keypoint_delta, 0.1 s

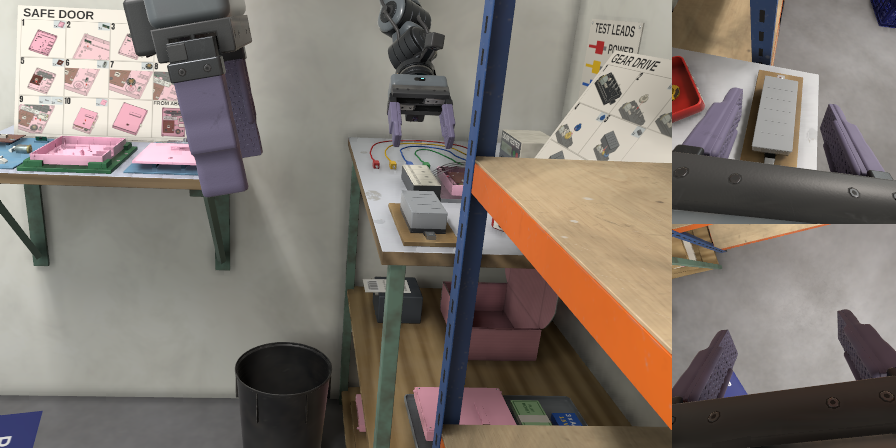R -68 110 442, 20 98 -1, 2 -1 -100, 94. L 149 202 1000, 4 57 -82, -100 0 -5, 74. Base. Camera 1136, 2 34 94, 100 -5 0

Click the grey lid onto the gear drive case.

done
